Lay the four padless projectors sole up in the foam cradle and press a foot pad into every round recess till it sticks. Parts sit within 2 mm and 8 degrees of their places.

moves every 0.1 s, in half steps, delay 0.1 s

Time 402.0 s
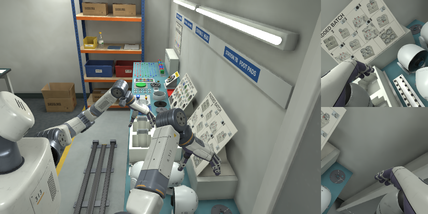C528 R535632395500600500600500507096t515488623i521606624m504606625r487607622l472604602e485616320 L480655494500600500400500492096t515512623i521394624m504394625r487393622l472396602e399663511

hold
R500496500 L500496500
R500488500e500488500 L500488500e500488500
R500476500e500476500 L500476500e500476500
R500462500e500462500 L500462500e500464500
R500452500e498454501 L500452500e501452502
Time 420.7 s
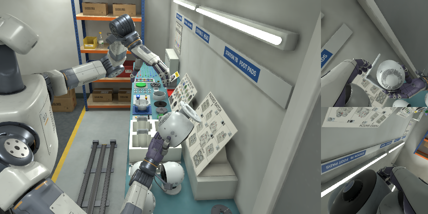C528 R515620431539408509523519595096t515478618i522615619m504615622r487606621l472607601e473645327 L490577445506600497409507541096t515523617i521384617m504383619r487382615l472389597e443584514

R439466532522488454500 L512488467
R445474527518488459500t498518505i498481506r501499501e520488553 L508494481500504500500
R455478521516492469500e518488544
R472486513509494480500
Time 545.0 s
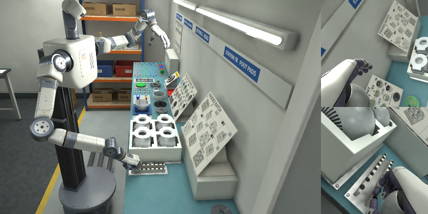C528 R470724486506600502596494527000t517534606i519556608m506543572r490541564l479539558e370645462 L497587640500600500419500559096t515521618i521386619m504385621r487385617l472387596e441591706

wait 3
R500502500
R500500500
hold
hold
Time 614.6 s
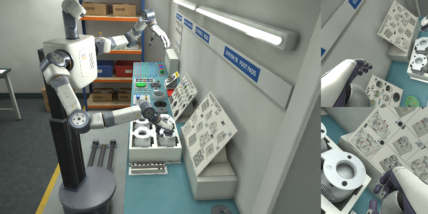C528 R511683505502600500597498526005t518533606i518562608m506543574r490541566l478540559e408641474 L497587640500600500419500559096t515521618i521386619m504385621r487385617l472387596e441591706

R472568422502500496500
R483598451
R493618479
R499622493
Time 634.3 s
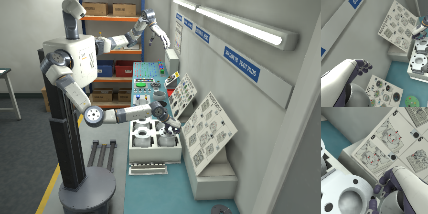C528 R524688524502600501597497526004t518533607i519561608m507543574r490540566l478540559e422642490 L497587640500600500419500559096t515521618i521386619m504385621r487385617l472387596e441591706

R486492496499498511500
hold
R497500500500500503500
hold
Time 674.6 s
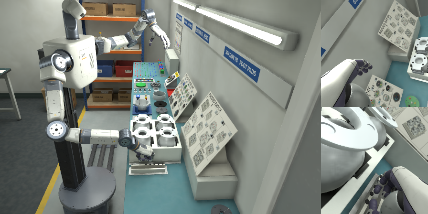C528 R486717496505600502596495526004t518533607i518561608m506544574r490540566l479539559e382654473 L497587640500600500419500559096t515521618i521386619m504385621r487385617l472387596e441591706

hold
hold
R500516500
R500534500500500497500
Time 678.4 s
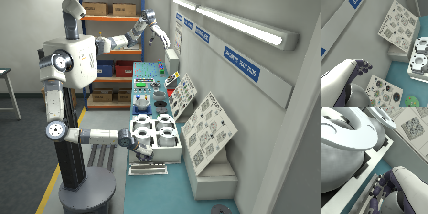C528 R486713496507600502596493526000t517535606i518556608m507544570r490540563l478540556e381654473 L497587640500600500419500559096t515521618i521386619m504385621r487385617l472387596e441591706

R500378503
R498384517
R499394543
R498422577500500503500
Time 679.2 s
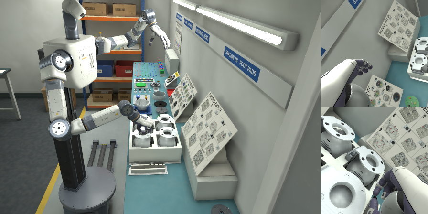C528 R486683518506600501596494526000t517535606i518556608m507544570r490540563l478540556e387651472 L497587640500600500419500559096t515521618i521386619m504385621r487385617l472387596e441591706

R495500623
R496500625
R496500625
R497506616500500503500
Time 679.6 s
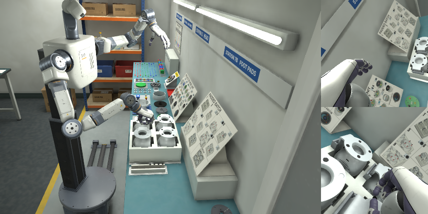C528 R485683541505600501596495526000t517535606i518556608m507544570r490540563l478540556e395658485 L497587640500600500419500559096t515521618i521386619m504385621r487385617l472387596e441591706

R497514603
R497526575
R498534538
R499532511
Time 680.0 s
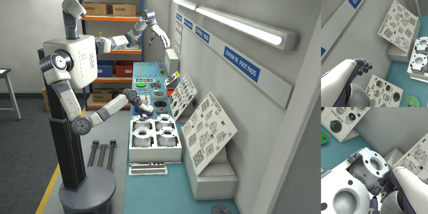C528 R484685558503600501596497526000t517535606i518556608m507544570r490540563l478540556e400662498 L497587640500600500419500559096t515521618i521386619m504385621r487385617l472387596e441591706

R500520500
hold
R500500500
hold
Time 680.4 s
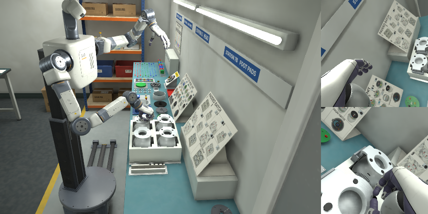C528 R484689560503600501596497526000t517535606i518556608m507544570r490540563l478540556e399663499 L497587640500600500419500559096t515521618i521386619m504385621r487385617l472387596e441591706

hold
R500504500
R501508502
R503508503
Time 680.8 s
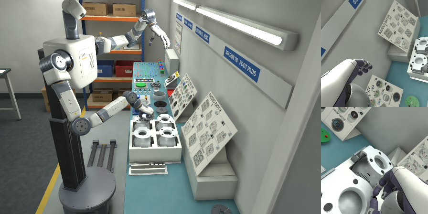C528 R484690560503600501596497526000t517535606i518556608m507544570r490540563l478540556e399663499 L497587640500600500419500559096t515521618i521386619m504385621r487385617l472387596e441591706

hold
hold
hold
hold
Rt500501500i500499500
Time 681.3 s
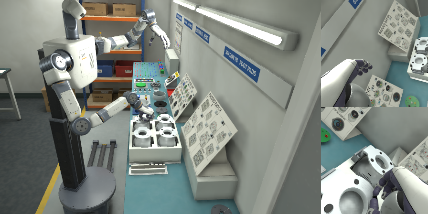C528 R485690560503600501596497526000t517535606i518556608m507544570r490540563l478540556e399663500 L497587640500600500419500559096t515521618i521386619m504385621r487385617l472387596e441591706

Rt500501500i500499500
Rt500498500i500502500
Rt500496500i500503500
Rt500497500i499505500
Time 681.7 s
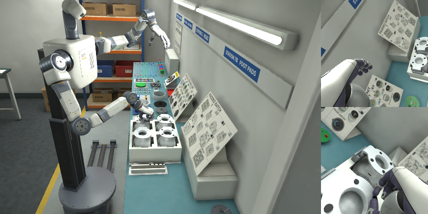C528 R485690560503600501596497526001t517534606i518557608m507544570r490540563l478540556e399663500 L497587640500600500419500559096t515521618i521386619m504385621r487385617l472387596e441591706

Rt500499500m500500502r500500502l500500502
Rt500501500
Ri500500499m500500502r500500502
R500498500m500500502r500500502l501500501
R500494500l501500501
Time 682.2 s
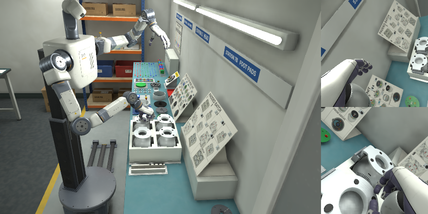C528 R485690560503600501596497526005t517533606i518561608m507544572r490540565l478539558e399663500 L497587640500600500419500559096t515521618i521386619m504385621r487385617l472387596e441591706

R496488498498500501500m500500502
R488484495498500507500e511490491
R484482493496500511500
R482486491497500513500
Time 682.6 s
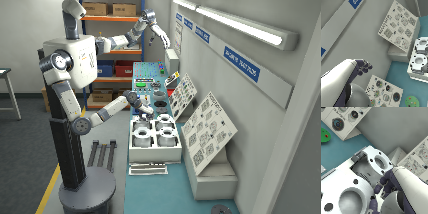C528 R484688560502600500597498526004t517533606i518561608m507543574r490540566l479539559e400663499 L497587640500600500419500559096t515521618i521386619m504385621r487385617l472387596e441591706

R488494495498500510500
hold
R499498498
hold
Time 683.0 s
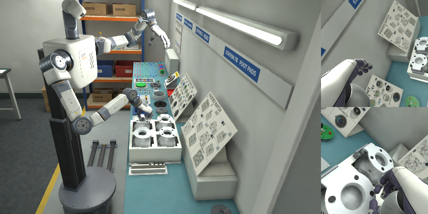C528 R481687558496600499596504526004t517533606i518561608m507543574r490540566l479539559e402662498 L497587640500600500419500559096t515521618i521386619m504385621r487385617l472387596e441591706

hold
hold
R501514502
R500526503500500503500
R500530503
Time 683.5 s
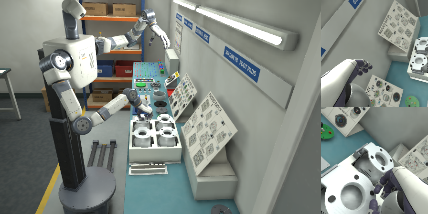C528 R481688558495600499596505526004t517533606i518561608m507543574r490540566l479539559e401662498 L497587640500600500419500559096t515521618i521386619m504385621r487385617l472387596e441591706

R501522502
hold
hold
hold
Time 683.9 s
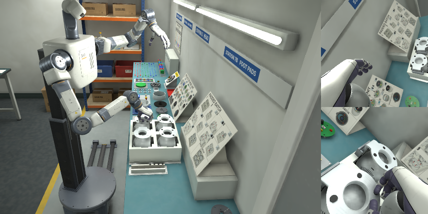C528 R481691559495600499596505526004t517533606i518560607m507543574r490540566l479539559e401662499 L497587640500600500419500559096t515521618i521386619m504385621r487385617l472387596e441591706

hold
R499480498i499502502
R500458490
R509452454500500497500i500501501
R514470413501500494500
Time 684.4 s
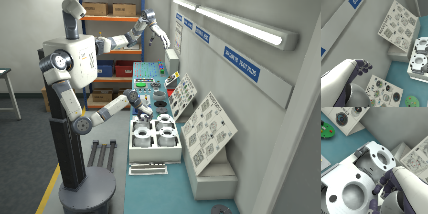C528 R481689559494600499596506526004t517533606i518561608m507543574r490540566l479539559e402662499 L497587640500600500419500559096t515521618i521386619m504385621r487385617l472387596e441591706

R520486383502500493500
R521494374502500493500i500499499
R522498373
R522498376501500494500
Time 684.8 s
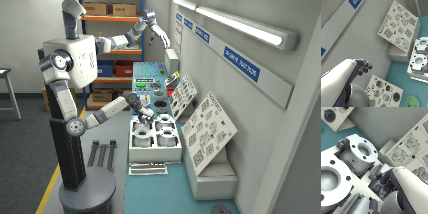C528 R484683542498600499597502526005t517533606i518562608m507544574r490540566l479539559e397658486 L497587640500600499419500559096t515521618i521386619m504385621r487385617l472387596e441591706

R524498374502500493500
R522500376502500493500
R521514377502500493500
R520530385502500493500
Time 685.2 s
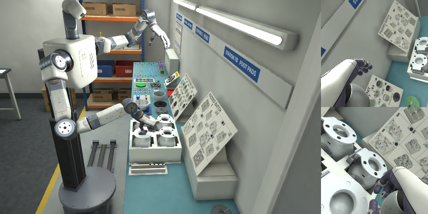C528 R489683515502600501596498526004t517533606i518561608m507544574r490540566l479539559e391652474 L497587640500600499419500559096t515521618i521386619m504385621r487385617l472387596e441591706

R516566412
R510598446
R503620479
R501624494
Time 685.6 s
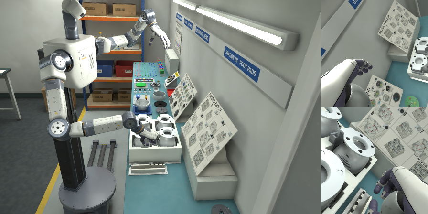C528 R492694498505600502596495526004t517533606i518561608m507544574r490540566l479539559e387650471 L497587640500600500419500559096t515521618i521386619m504385621r487385617l472387596e441591706

R500610500
R498590501
R498550501
R498522501
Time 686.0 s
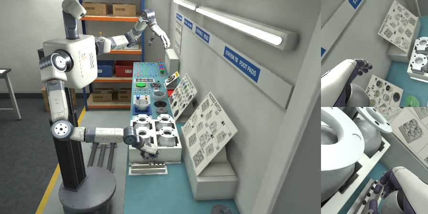C528 R492715497505600502596495526004t517533606i518561608m507544574r490540566l479539559e387655476 L497587640500600500419500559096t515521618i521386619m504385621r487385617l472387596e441591706

hold
hold
hold
R501516502
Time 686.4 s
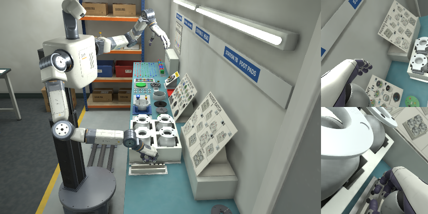C528 R492718497505600501596494526004t517533606i518561608m507544574r490540566l479539559e387656477 L497587640500600500419500559096t515521618i521386619m504385621r487385617l472387596e441591706

R501532502500500497500
R500538503
R498530501
R500518500
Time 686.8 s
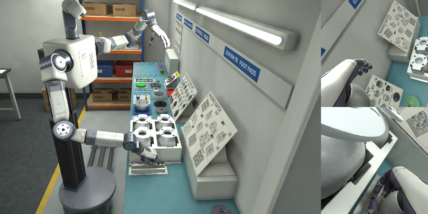C528 R492723497506600502596493526004t517533606i518561608m507544574r490540566l479539559e387657479 L497587640500600500419500559096t515521618i521386619m504385621r487385617l472387596e441591706

hold
hold
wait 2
Rt500504501i500495500
hold
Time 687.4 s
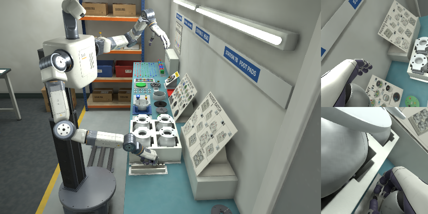C528 R492724497507600502596493526004t517533606i518561608m507544574r490540566l479539559e388657479 L497587640500600500419500559096t515521618i521386619m504385621r487385617l472387596e441591706

hold
Rt500498500i500495500
R500504500t500499500i500498499m500500499r500500499
Rm500500498r500500498l500500499
